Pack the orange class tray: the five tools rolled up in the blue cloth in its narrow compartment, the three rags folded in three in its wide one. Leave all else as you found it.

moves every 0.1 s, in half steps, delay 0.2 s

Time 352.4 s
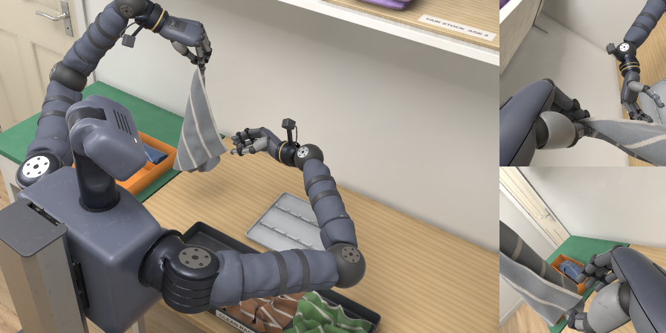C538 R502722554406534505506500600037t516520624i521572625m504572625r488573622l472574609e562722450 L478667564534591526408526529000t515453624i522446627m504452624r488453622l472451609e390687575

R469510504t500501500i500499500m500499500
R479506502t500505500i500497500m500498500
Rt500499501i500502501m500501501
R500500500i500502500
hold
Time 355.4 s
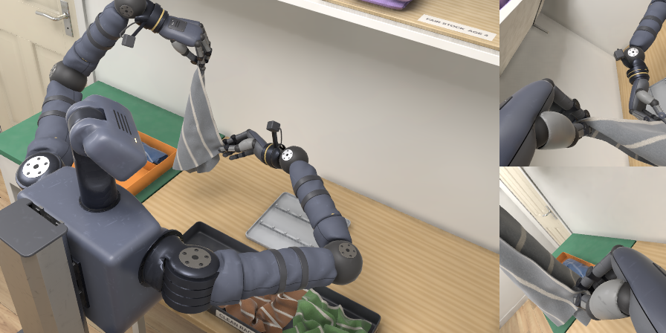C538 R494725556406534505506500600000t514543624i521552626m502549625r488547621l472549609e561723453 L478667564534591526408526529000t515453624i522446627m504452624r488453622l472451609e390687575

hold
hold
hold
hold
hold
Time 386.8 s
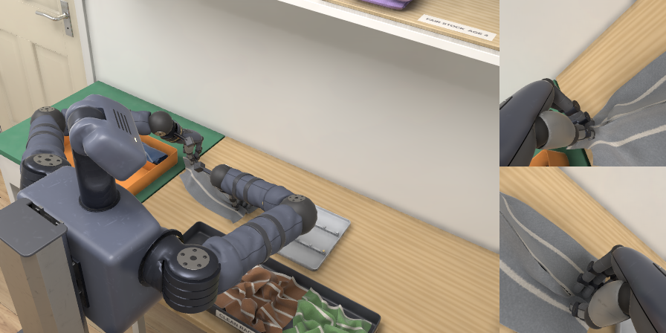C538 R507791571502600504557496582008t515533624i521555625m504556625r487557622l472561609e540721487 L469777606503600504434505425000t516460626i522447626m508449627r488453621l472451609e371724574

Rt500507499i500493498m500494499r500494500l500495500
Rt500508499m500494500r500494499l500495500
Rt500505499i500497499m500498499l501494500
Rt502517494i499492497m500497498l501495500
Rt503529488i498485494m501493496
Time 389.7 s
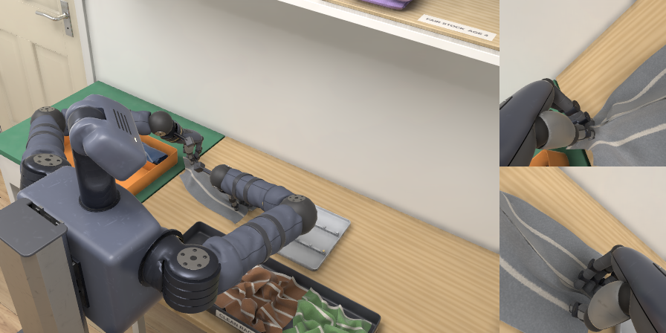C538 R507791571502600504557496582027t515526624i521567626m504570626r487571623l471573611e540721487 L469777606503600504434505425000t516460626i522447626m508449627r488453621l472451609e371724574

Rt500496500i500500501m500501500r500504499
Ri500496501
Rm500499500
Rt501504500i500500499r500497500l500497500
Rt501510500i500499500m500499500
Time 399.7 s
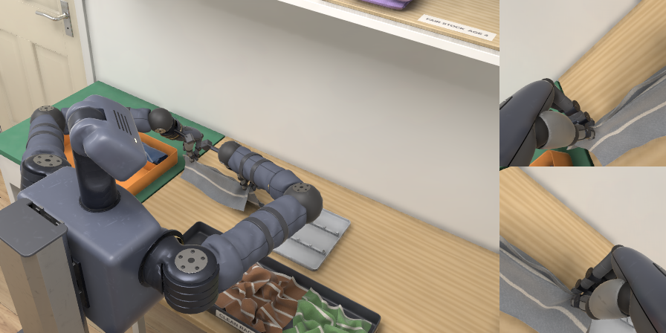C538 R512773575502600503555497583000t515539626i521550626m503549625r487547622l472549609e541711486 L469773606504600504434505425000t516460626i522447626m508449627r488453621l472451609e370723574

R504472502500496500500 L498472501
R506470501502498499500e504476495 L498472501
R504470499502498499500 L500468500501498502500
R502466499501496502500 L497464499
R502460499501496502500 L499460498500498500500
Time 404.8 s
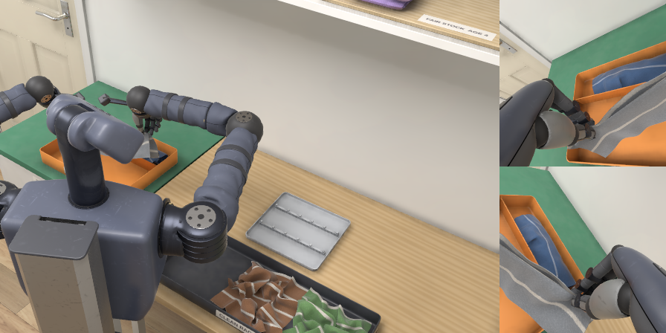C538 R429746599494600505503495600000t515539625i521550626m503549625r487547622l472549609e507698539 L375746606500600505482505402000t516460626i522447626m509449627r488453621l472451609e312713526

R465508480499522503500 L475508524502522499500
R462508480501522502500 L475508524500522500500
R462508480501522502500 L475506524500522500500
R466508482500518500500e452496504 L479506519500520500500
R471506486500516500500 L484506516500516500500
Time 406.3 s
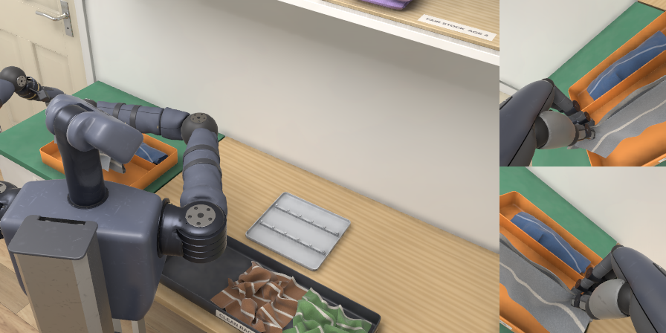C538 R408751589493599509543495590000t515539625i521550626m503549625r487547622l472549609e479703542 L362751618502600504442505418000t516460626i522447626m509449627r488453621l472451609e313716527

L500500500
hold
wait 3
R503508505 L503508505
R506516513 L506516513
R509520516 L509520516
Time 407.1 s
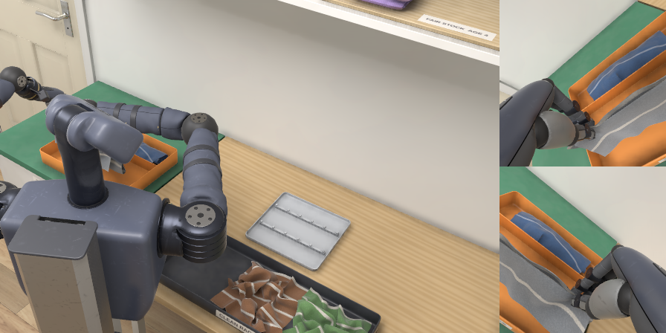C538 R408751589493599509543495590000t515539625i521550626m503549625r487547622l472549609e479703542 L362751619502600504442505418000t516460626i522447626m509449627r488453621l472451609e313716527

R507518514 L506520515
R506518513 L507518514
R505518511 L506518513502500499500
R502522506 L503522508
R500524500 L500524500
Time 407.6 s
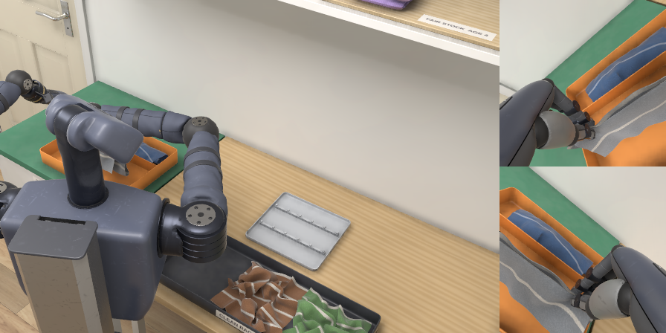C538 R410756593493599509543495590000t515539625i521550626m503549625r487547622l472549609e480706542 L364756623503600504442505418000t516460626i522447626m509449627r488453621l472451609e317718530

R497526495 L497526495
R497526495 L495526493e494502495
R497526495e500530500 L497526495e495498496
R498526494e500534500 L497524495e495508493
R496524491 L495522493e494510492
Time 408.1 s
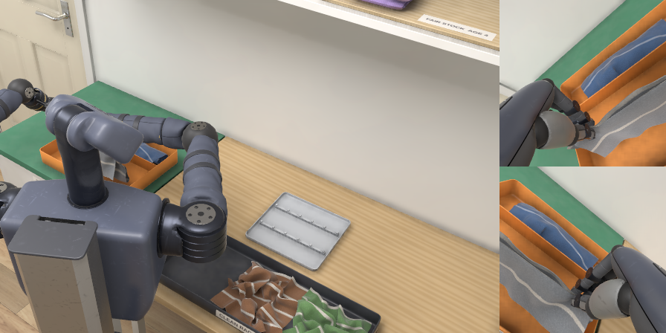C538 R409763593493599509543495590000t515539625i521550626m503549625r487547622l472549609e479709542 L364763622503600505442505419000t516460626i522447626m509449627r488453621l472451609e316720529

R493518490 L492520488
R491516487 L491516487
R493518486 L492516488
R494518487 L494518487
R493518490e498524497 L495518489
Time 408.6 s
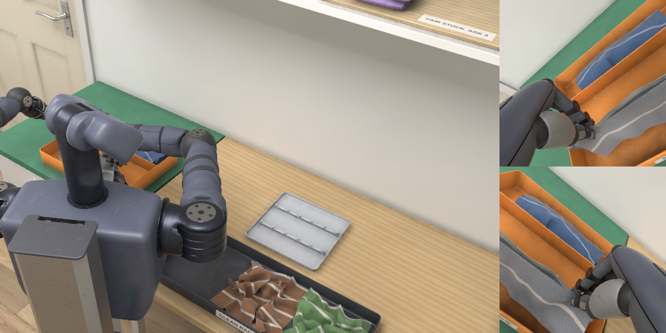C538 R407769590493599509543495590000t515539625i521550626m503549625r487547622l472549609e478715542 L362769620503600505442506419000t516460626i522447626m509449627r488453621l472451609e314722527

R498518497e502530496 L499516498
R505516507e505526497 L505516507
R511516512 L508518512
R511516512 L509518513
R509516513 L508516512
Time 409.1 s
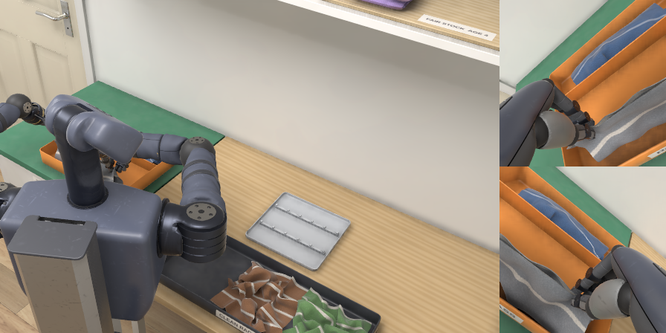C538 R407774590493599509543495590000t515539625i521550626m503549625r487547622l472549609e478721541 L362774619503600505442506418000t516460626i522447626m509449627r488453621l472451609e314724526

R508516512 L508516512
R509518513 L510516515498500501500
R512518518498500501500 L512518518
R516518520 L514518520
R515518519498500501500 L514520520498500501500
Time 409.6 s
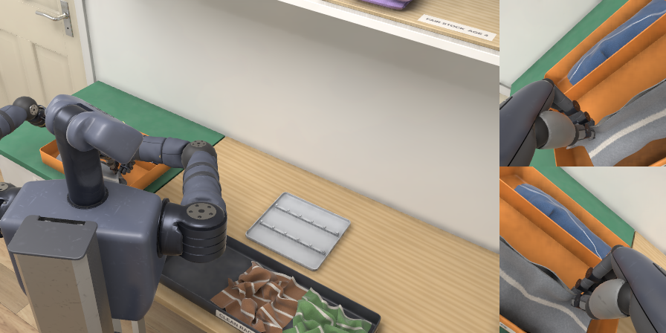C538 R409778593493599509543495590000t515539625i521550626m503549625r487547622l472549609e479724541 L364778623503600504442505419000t516460626i522447626m509449627r488453621l472451609e318726529

R512520518498500501500 L512518518
R512520518 L512518518499500503500
R515518519498500501500 L514518520499500503500
R514516520 L514516520498500501500
R512514518498500501500 L511514517498500501500
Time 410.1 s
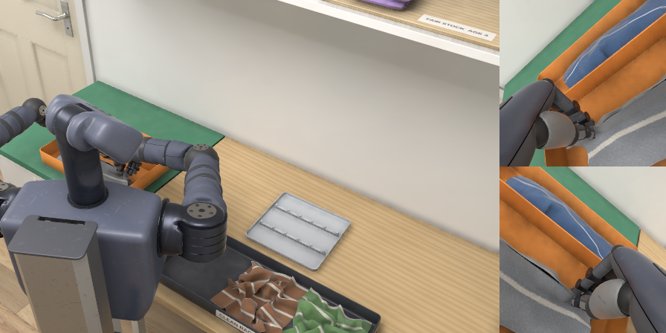C538 R413784599492599507543497590000t515539625i521550626m503549625r487547622l472549609e480726540 L368784628501600502442503418000t516460626i522447626m509449627r488453621l472451609e324729534

R509512513498500501500 L510512515
R509510513 L509510513
R509510513 L509510513498500501500
R511510512498500501500 L509510513
R511510512 L509510513
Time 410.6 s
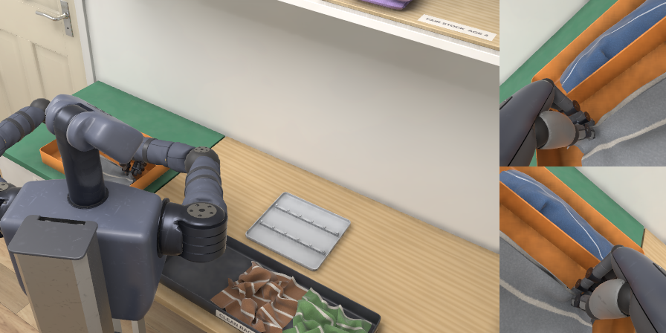C538 R416787603491599505543499590000t515539625i521550626m503549625r487547622l472549609e481728540 L371787633501600501442501418000t516460626i522447626m509449627r488453621l472451609e331730538

R507506510 L506508508
hold
hold
hold
R500502500m502491495 Lt503461481
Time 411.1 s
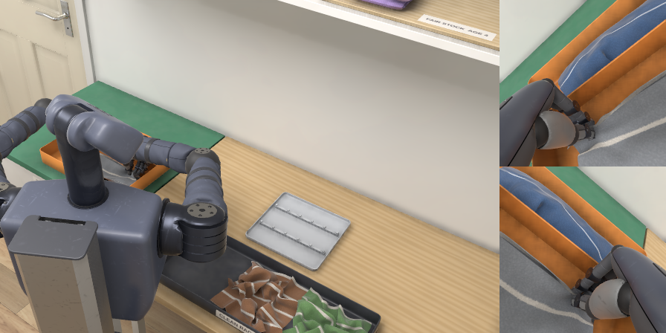C538 R418789605490599504543500590000t515539625i521550626m503549625r487547622l472549609e481729540 L372789635501600500442501418000t516460626i522447626m509449628r488453621l472451609e336731541

Rt503526488i499487494m501496497r500504500l500504501 Lt502471488i498515494m496509495r499497500l500497500
Rt501508496i500501499m501506499r500510500l499508501 Lt500492496i499500499m496499497r499490501l500493500
Rt499494499i499510501m500510499r500514500l500514500 Lt499507498i499497498m497491498r500486500l500486501
Rt499491499i498510499m500512500l500510500 Lt499509498i499493498m499488499l500490500
Rt499489500i498510499m500511501r500507500l500505499 Lt500511498i500491498m499491498
Rt499494500i499505499m500505500l501503500 Lt500507499i500493500m499496499l500497499
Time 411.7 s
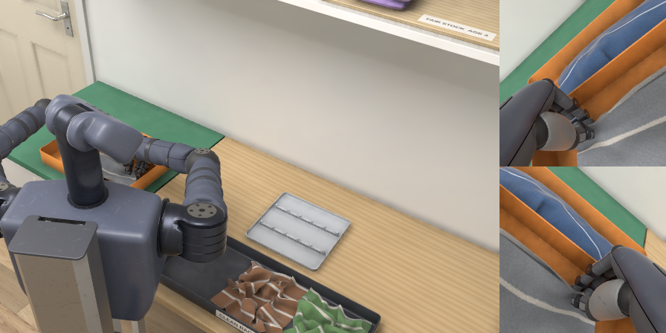C538 R418789605491599504543500590000t516540624i522554626m504554625r487555622l472556610e481729540 L372789635500600500442500418000t515460625i521445626m505445626r487444622l472444609e336731541

Rt500499500i500501500m500503500 Lt500502501i500498501m500501500
Lt500499501i500498501m500499501r500502500l500501500
Rm500503501l500501500 L501500502498500501500t501491499i500502500m500501500
Lt501483495i500507497m500504498r500504500l500504500
Lt501486496i500507498
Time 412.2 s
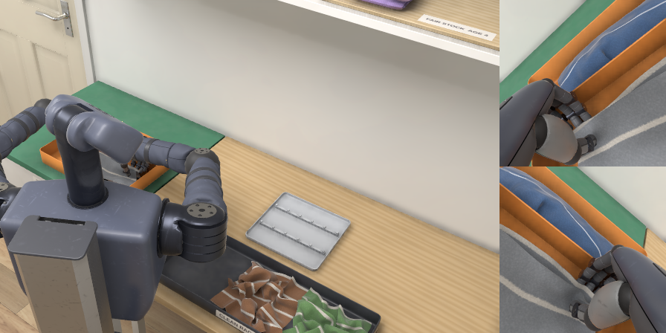C538 R417789605491599505543500590015t515531624i521562625m504561624r487562622l473563609e481729540 L372789635500600500442501418017t515469624i521437625m504438625r488438621l472437609e336731541

Rm500503501 Lt500494498i500503499m500502499
Lt500501501i500500501
Rm500503501 Lt500503501i500499501m500499501r500501500
Rm500502501 Lt500504502
Lt499504501m500500501r500502500l501501500
Rm500502501 Li500499500l501502500
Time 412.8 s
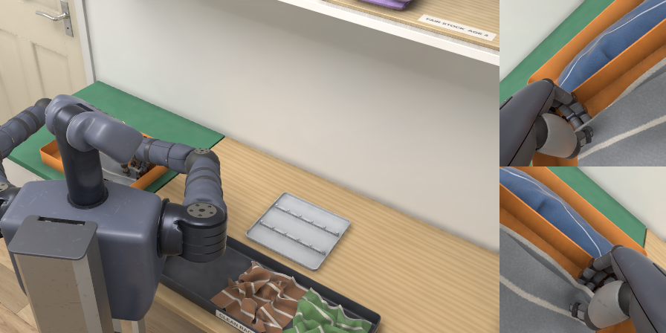C538 R417789605491599505543500590015t515532624i521562625m504562625r487562622l472564609e481729540 L372789635500600500442500418003t516458622i521441625m504440624r488442621l472441609e336731541

Lt500502501
Lt500506501i500498500m500498500r500494500l500494500
R501498502 L501498502
R505490507503500498500 L503490505503500498500
R507480510506500498500e505484504 L506480508507500495500
R506474505504500499500e506480505 L503474505505500497500
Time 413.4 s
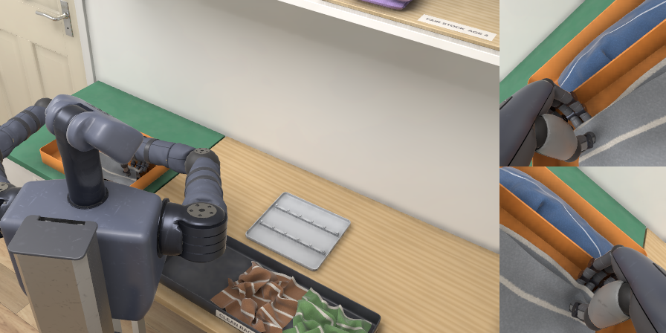C538 R417789605491599505543499590015t515532624i521562625m504562626r487562622l472564609e481729540 L372789635500600500442500418013t515467624i521439625m504438625r488439621l473437609e336731541

R503472501502500499500m499501500 L503472501503500498500
R500472500502500499500m500499499 L500470500
R500470500 L499470498
R499470498 L499470498502500499500
R501470497502500499500m500499500 L502470499
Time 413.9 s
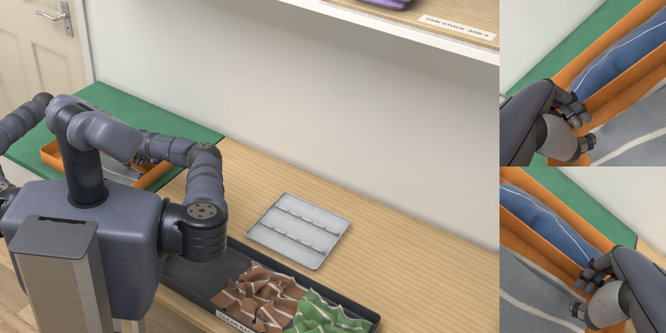C538 R418781607492599509543495590016t515532624i521562625m504563625r487562622l472564609e482725541 L373781636503600504442504418015t515468624i521438625m504438625r488438622l472436609e334729540

R498468497 L499468498502500499500
R497466495502500499500 L495464493502500499500e482480495
R495464493502500499500 L494462492502500499500
R494462492503500498500e499478503 L494462492502500499500
R494462492e501476502 L494464492503500498500
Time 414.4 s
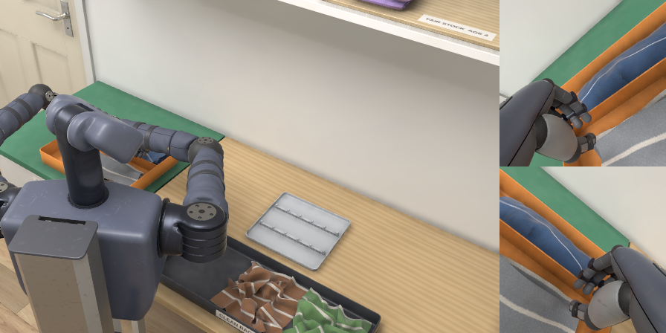C538 R418773606493599510543494590015t515532624i521562625m504562625r487562622l472564609e483721541 L372773635503600505442506419015t515468624i521438625m504438625r488438622l472436609e331725540

R494464492502500499500e503478501 L497464492
R497464492503500501500e504478502 L495464493502500499500
R495464493504500499500 L495462493502500499500
R495462493 L495464493502500499500
R494464492502500499500 L495464493503500498500
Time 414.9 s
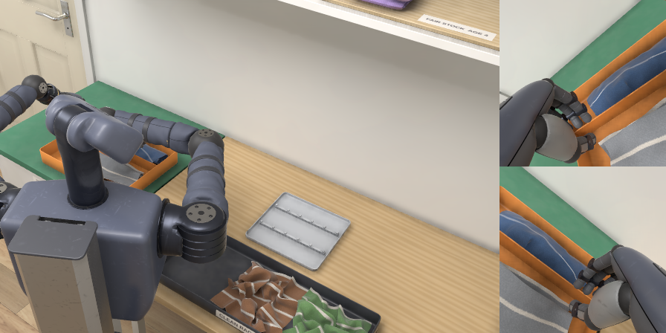C538 R417763604494599513543491590015t515532624i521562625m504562625r487562622l472564609e483715542 L371763634505600507442509419015t515468624i521438625m504438625r488438622l472436609e327721537

R498478494 L498478494
hold
hold
hold
B500500499
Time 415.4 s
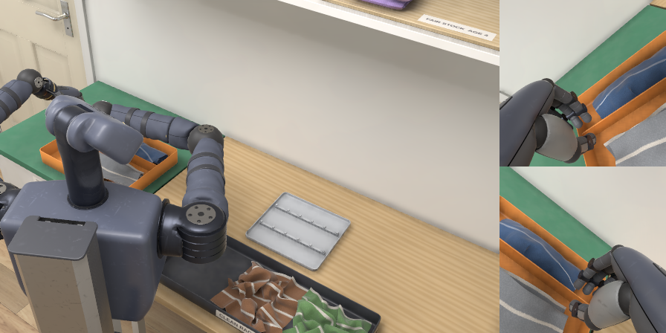C538 R416757602495599514543489590015t515532624i521562625m504562625r487562622l472564609e483712542 L370757632506599509443511419015t515468624i521438625m504438625r488438622l472436609e324719536

R500500500 B500500493
L500500500 B500500481
L503500501 B500500466
R506500501 L506500501 B500500453
R507500500 L507498500 B500500442
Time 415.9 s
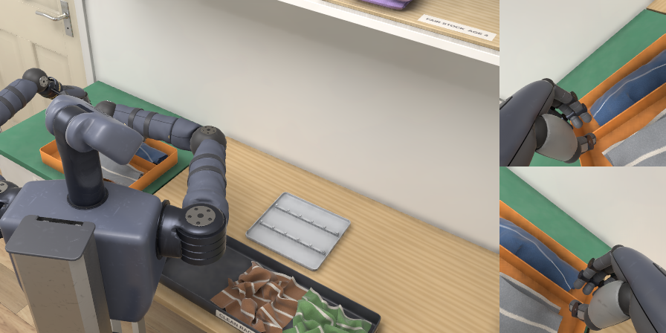C538 R421757603495599514546489588015t515532624i521562625m504562625r487562622l472564609e485712541 L377757634506599509440511421015t515468624i521438625m504438625r488438622l472436609e326719538

L504498499 B500500434
L503498501500502500500 B500500429
L503500501 B500500427
L502500499 B500500427
B500500430
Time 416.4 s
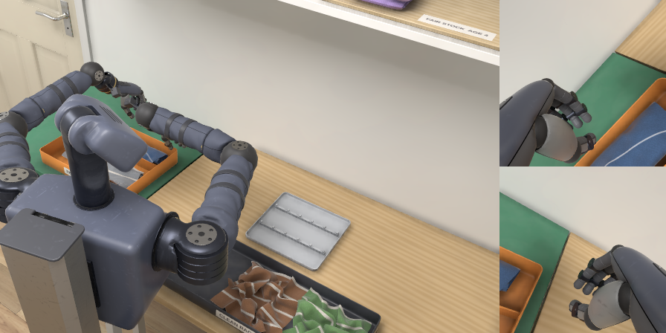C538 R459757600499599515566490575015t515532624i521562625m504562625r487562622l472564609e505712526 L423757641508599507422511438015t515468624i521438625m504438625r488438622l472436609e349719559

B500500435
B500500443
B500500454
L496500501 B500500467
B500500480
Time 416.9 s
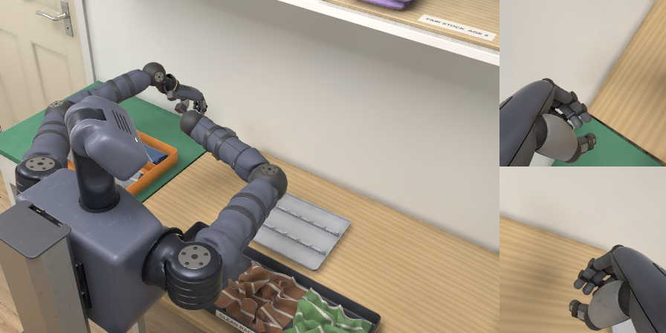C538 R495757588502599515582490557015t515532624i521562625m504562625r487562622l472564609e522712504 L471757636510599505409511459015t515468624i521438625m504438625r488438622l472436609e380719575

R496500501
R494500502 L496500501500498500500
R497500502 L496500501
hold
hold
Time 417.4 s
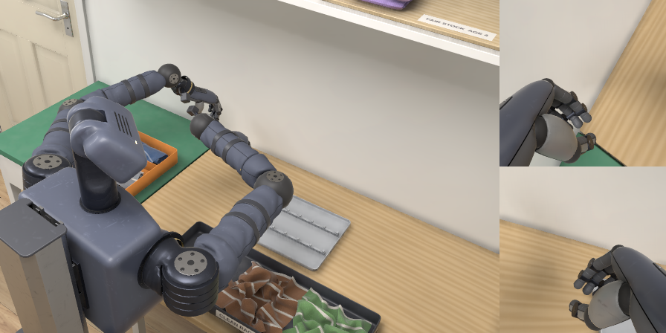C538 R501757585503599515584490553015t515532624i521562625m504562625r487562622l472564609e525712497 L479757634510599504408510463015t515468624i521438625m504438625r488438622l472436609e389719578

hold
Rt500498501i500504501m500499499
Rt500487503i499516503m501489490r501493496l501498499
Rt499472502i496530502m501482473r502481480l505485491
Rt500463499i496534499m502483458r502478462l508474473
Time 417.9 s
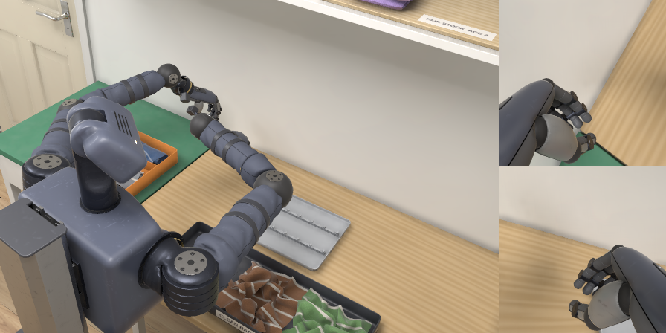C538 R501757585503599515584490553017t515531624i521564626m504561625r487562622l472564609e525712498 L479757634510599504408511463015t515468624i521438625m504438625r488438622l472436609e388719578

Rt500468496i495529495m501494465r501486454l505478460
Ri497516496m501499480r500497466l502490462
Rm500499493r500500485l500500476
Rm500500494r501501494l500501493
Rr501500498l501500498
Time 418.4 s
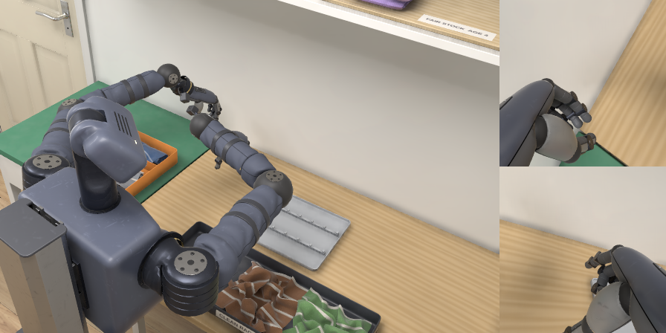C538 R501757585503599515584490553070t515490623i516605624m506543579r489540570l479538566e525712498 L479757634510599504408511463015t515468624i521438625m504438625r488438622l472436609e388719578

Rl500500498
Rr500500499l500500498
hold
Rl500501499
Rt500502501i500499500 Lt500502500i500498500m500499500r500498500l500499500
R504500488499492498500t500515502i500491502 L499496496494500499500t500511500i500490500m500490500r500490500l500490500
R510498469497480495500t500517501i499489501 L500490486488502496500t500519500i500482500m500483500r500484500l499484500
R514498457497472495500i499485501 L501486480482502495500m500484500r500486500l500485500
